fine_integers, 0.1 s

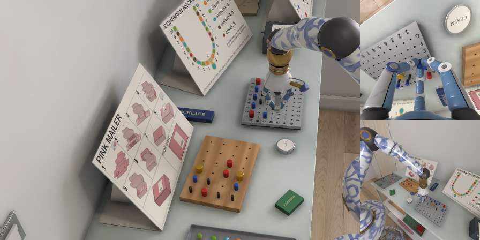R 344 -320 894, 0 0 -100, 96 29 0, 8, tips 0 -12 147, 9 5 147, -12 7 146. Camera 642 924 2017, 1 -74 -67, -99 7 -10
34428,-32013,89409,18636,25254,-28,795,0,-1164,14651,939,524,14665,-1181,659,14595

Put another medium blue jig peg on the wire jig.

33972,-32199,87813,18635,25269,-101,0,0,-370,14265,-18,-20,14140,-263,132,14092
